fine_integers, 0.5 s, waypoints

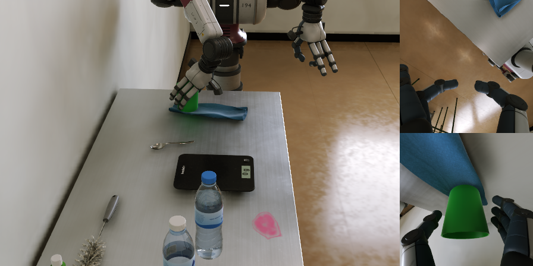R 508 -109 958, -31 -43 -85, 82 -57 -1, 97, tips 0 -58 145, 23 57 147, 0 57 147, -23 57 147. L 500 280 1078, -1 -1 -100, -81 -59 1, 27, tips 0 23 129, 23 -102 129, 0 -22 130, -23 -103 129. Camera 2088 52 1748, -86 -7 -51, -7 100 -1
50810,-10942,95762,24765,13085,-7241,9684,0,-5792,14514,2303,5677,14654,0,5662,14669,-2303,5712,14686,49955,27967,107754,27860,-14250,-35,2748,0,2339,12859,2303,-10232,12928,0,-2179,13031,-2303,-10296,12871

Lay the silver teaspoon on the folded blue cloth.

53451,-9813,102978,25903,11207,-6950,11202,0,-6586,14514,2303,6370,14653,0,6374,14670,-2303,6409,14686,49935,27983,107736,27860,-14249,-33,2785,0,2327,12865,2303,-10207,12957,0,-2190,13023,-2303,-10284,12871
